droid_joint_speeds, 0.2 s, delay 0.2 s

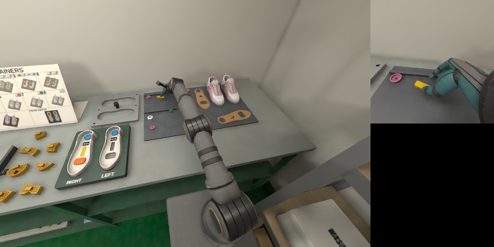R joints -10 65 -12 35 31 34 25, 762 134 863, 21 55 -81, 93 -36 0, 15, tips 13 20 105, 13 59 105, 6 36 62. Torso joints 419. Base. Head -12 48. Camera 18 142 1390, 65 -14 -74, -21 -98 0

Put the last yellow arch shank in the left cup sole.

[0.00, 0.02, 0.00, -0.02, 0.00, 0.00, 0.01, 0.82, 0.000, 0.000, 0.000, 0.000, 0.000, 0.000, 0.000, 0.000, 0.000, 0.000, 0.000, 0.000, 0.00, 0.00, 0.00]
